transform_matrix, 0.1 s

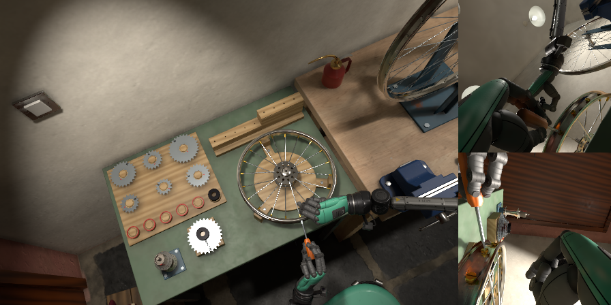R 554 -23 148, 83 36 -42, -24 92 31, 0, tips 21 44 80, 18 48 124, 6 44 75, -10 40 66, -23 39 60. L 445 21 56, 90 -36 23, 38 42 -83, 11, tips 15 -32 124, 24 -58 125, 6 -58 125, -10 -43 56, -22 -42 50. Base. Camera 387 207 1181, 39 -13 -91, -54 -83 -11
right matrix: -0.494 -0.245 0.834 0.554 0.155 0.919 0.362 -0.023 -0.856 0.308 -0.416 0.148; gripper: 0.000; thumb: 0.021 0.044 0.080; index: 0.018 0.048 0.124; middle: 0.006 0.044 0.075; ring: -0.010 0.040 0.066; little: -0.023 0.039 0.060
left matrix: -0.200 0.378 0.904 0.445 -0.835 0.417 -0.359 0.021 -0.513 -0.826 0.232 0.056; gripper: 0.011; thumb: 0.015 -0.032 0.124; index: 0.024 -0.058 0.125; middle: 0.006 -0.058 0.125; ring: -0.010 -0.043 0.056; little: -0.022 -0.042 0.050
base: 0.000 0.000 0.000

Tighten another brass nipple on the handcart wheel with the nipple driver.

right index: 0.017 0.048 0.124; ring: -0.010 0.040 0.067
left matrix: -0.224 0.363 0.905 0.444 -0.859 0.366 -0.359 0.021 -0.461 -0.857 0.230 0.056; gripper: 0.000; thumb: 0.018 -0.052 0.117; index: 0.022 -0.047 0.121; middle: 0.006 -0.050 0.122
